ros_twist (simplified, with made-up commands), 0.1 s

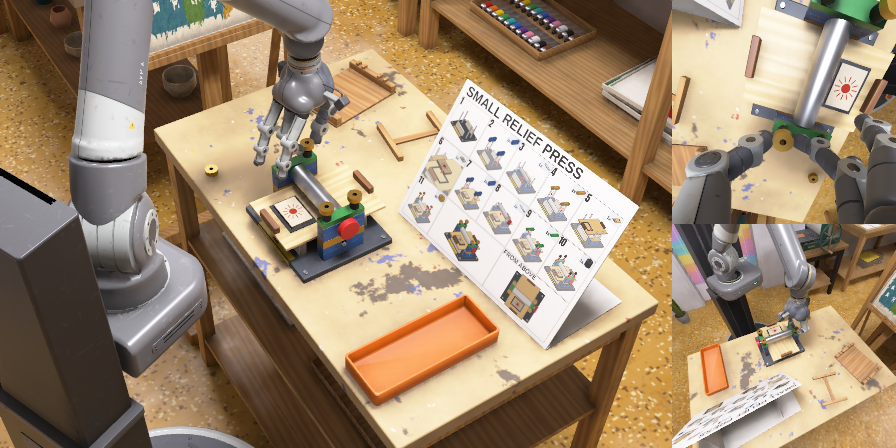R 555 15 149, 0 0 -100, -99 15 0, 22, tips 0 -25 176, 30 95 176, 0 21 177, -30 95 176. Base. Camera -530 -834 1305, 57 41 -71, 58 -81 0

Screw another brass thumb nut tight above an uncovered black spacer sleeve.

twist: {linear: {x: 0.006, y: -0.001, z: 0.002}, angular: {x: -0.03, y: 0.03, z: -0.15}}
gripper: {position: 0.026}
thumb: {thumb_x: 0.000, thumb_y: -0.017, thumb_z: 0.002}
index: {index_x: 0.000, index_y: 0.000, index_z: 0.000}
middle: {middle_x: 0.000, middle_y: 0.027, middle_z: 0.003}
ring: {ring_x: 0.000, ring_y: 0.000, ring_z: 0.000}
cmd_vel: {linear: {x: 0.000, y: 0.000}, angular: {z: 0.00}}
